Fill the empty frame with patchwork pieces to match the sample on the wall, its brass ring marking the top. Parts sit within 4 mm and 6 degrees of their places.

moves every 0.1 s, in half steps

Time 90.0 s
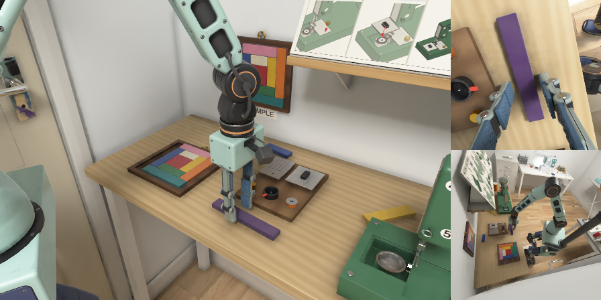C530 R505614385500600500434500425042e462470366

R501506498
hold
hold
hold
R499500502500500500480
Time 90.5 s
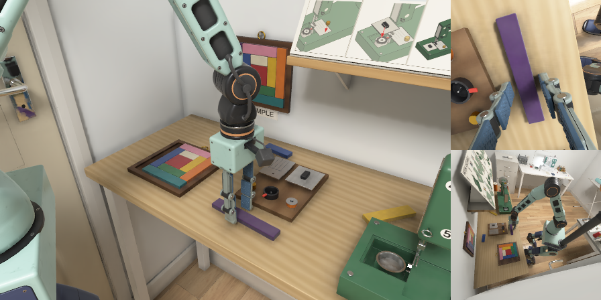C530 R505615385500600500434500425042e462470366

hold
R500500500
hold
hold
hold
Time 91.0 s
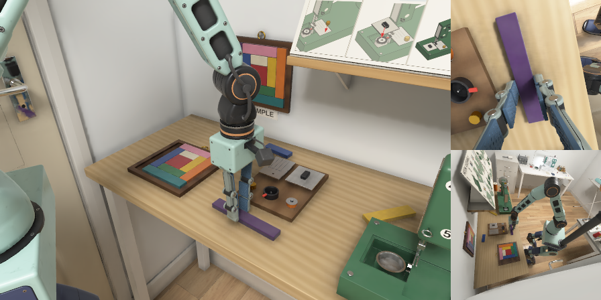C530 R505615385500600500434500425027e462470366

R500494500500500500493
R500482500
R500468500
R499456502500498500504
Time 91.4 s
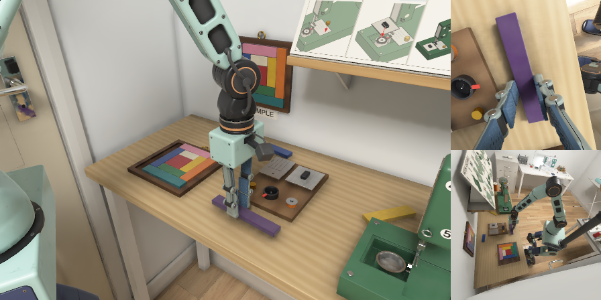C530 R505611385500600501434500425027e460468365

R492454508500494500500
R484466517500486500500
R473478530498478499500
R464486541498470499500
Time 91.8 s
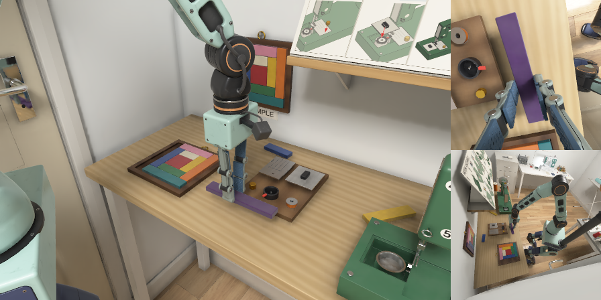C530 R502603389500600500442500418027e454464363

R456490549500464500500
R453496550500462500500
R453498550500462500500
R455498551501462503500
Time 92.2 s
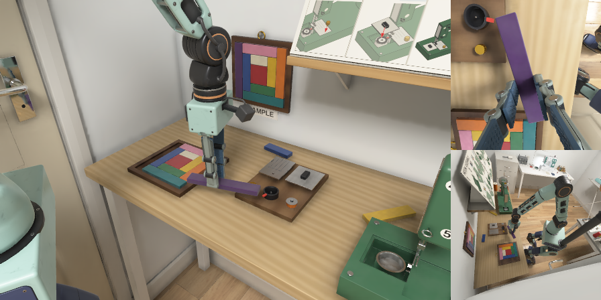C530 R492602400501600500467500406027e449463365

R455498551501462503500
R455498551502462501500
R453498552500462500500
R453498550500464500500
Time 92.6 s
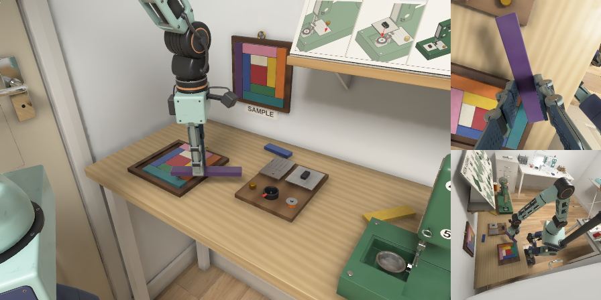C530 R482601411500600500496500400027e446463368

R453500550500462500500
R456500549500462500500
R454500548502462501500
R453500550502462501500
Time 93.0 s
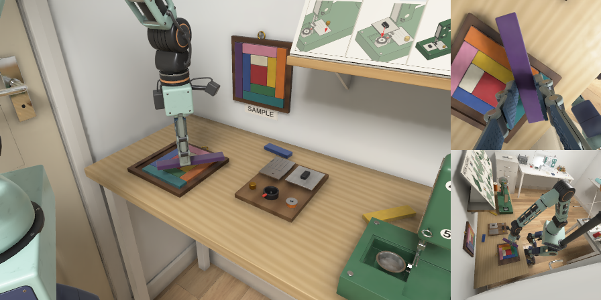C530 R472601422500600500525500403027e444465372

R455500551500464500500
R455502551500464500500
R456502549502462501500
R453500550502462501500
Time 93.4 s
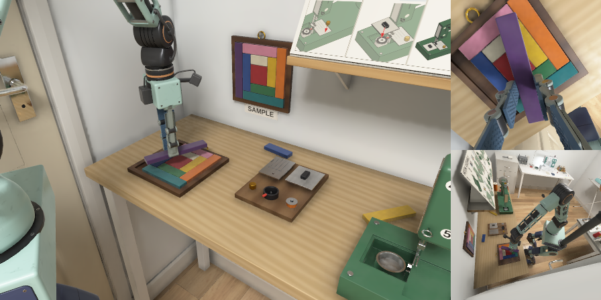C530 R462602433500600500551500414027e443467377

R454504548500462500500
R456506549500464500500
R460512544502468501500
R468518536503472499500
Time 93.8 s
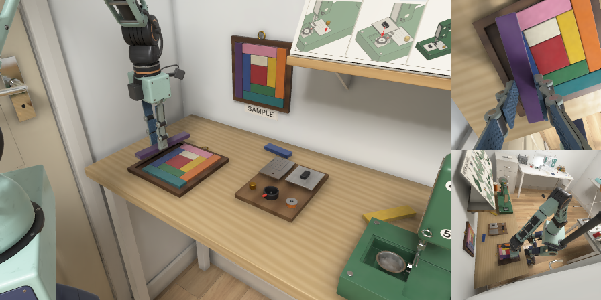C530 R453603444500600500573500431027e442471383

R477522525500480500500
R488522514500490500500
R496518505
R500508500
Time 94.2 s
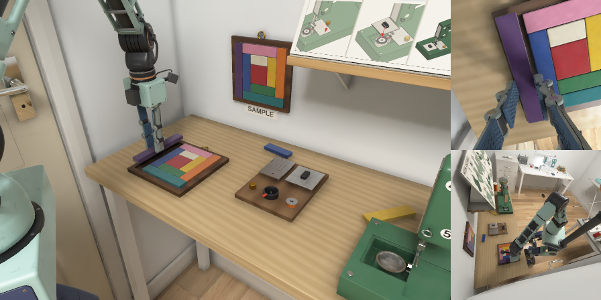C530 R450608447500600500579500439027e442474387

hold
hold
R500500500
R501502498500498500500
R502506496498498499500
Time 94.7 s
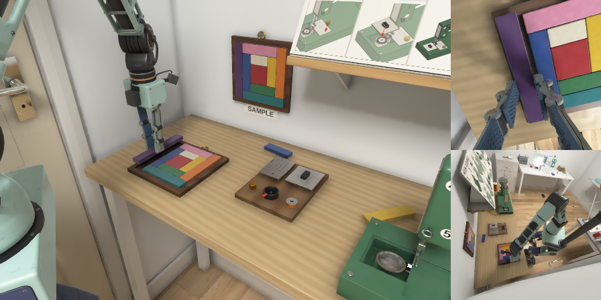C530 R450608447500600500579500439027e442474388

R502510494
R502514496
R503512497
R503508497
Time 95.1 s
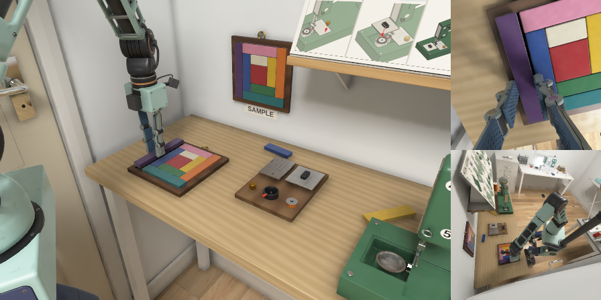C530 R450611446500600499579499439027e442475389

R503504497
R505502498
R503502497
R501504498
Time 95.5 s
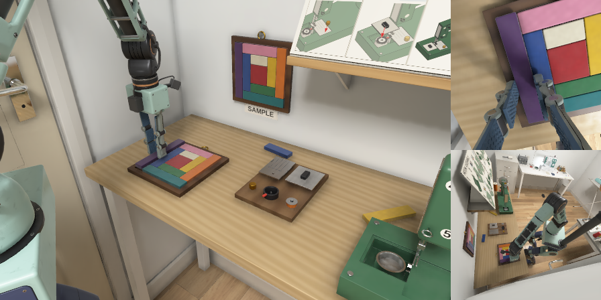C530 R451611446500600499579500439027e443475389

R501504498
hold
hold
R501502498500500500540
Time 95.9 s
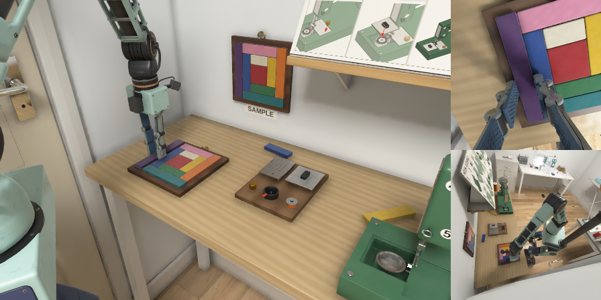C530 R451612446500600499579500439027e443476389

R501502498500500500540
R500500500500500500540
R499500502500498500540
R499500502500498500534
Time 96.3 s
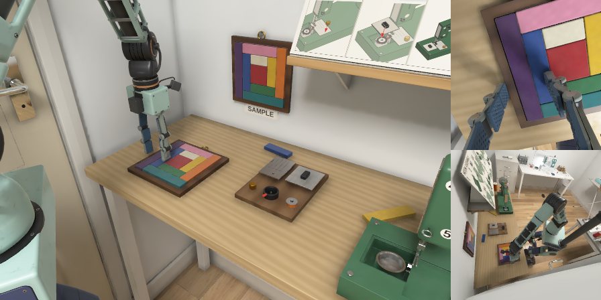C530 R451612445500600499579500439065e443476389

hold
hold
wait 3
R500498500
R500488500
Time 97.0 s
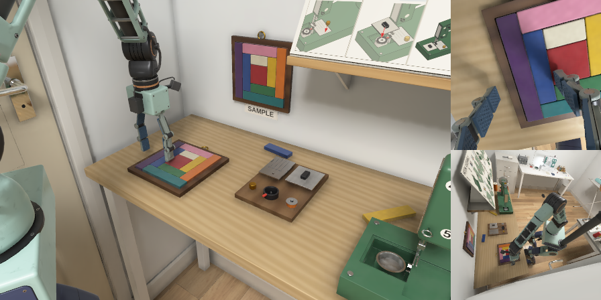C530 R451612445500600499580500439085e443476389

R500474500
R501452498
R500434496
R493428484
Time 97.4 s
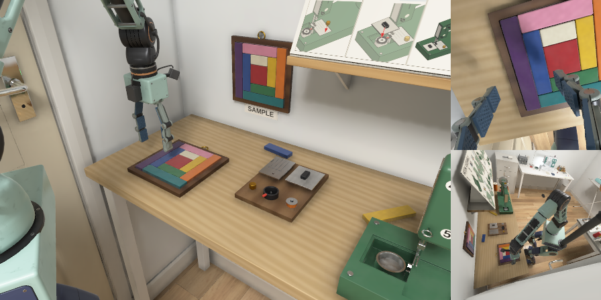C530 R451602445500600500580500440085e441471383

R489432474
R488434467
R488442465
R492458473
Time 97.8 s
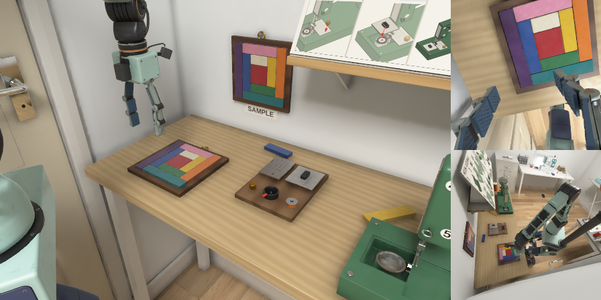C530 R449588438500600500580500439085e437462372

R494474482
hold
R499498497
R500500500
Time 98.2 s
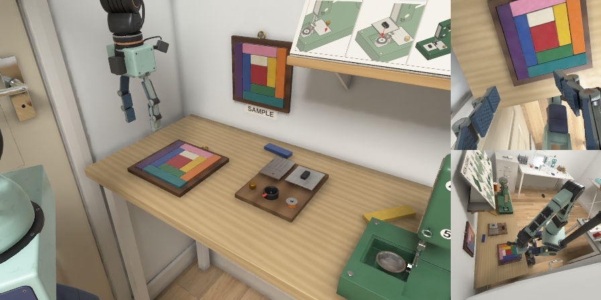C530 R448585436500600499580500439085e435460369

hold
hold
hold
hold
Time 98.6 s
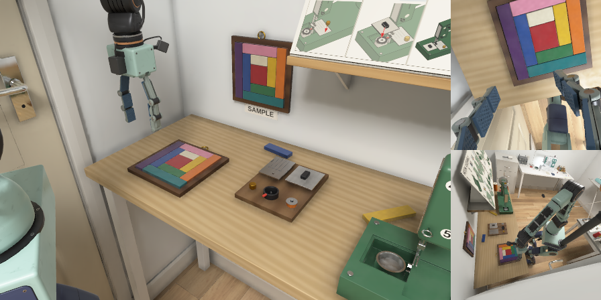C530 R448584436500600499580500439085e435460369

hold
hold
hold
hold
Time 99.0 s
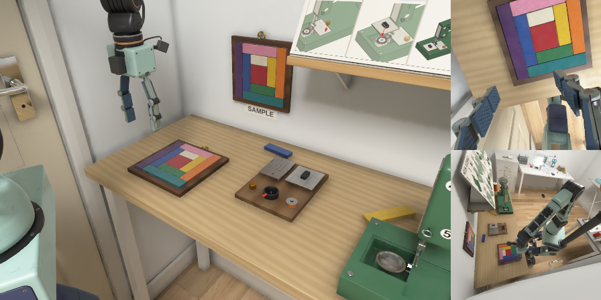C530 R448584436500600499580500439085e435460369

done
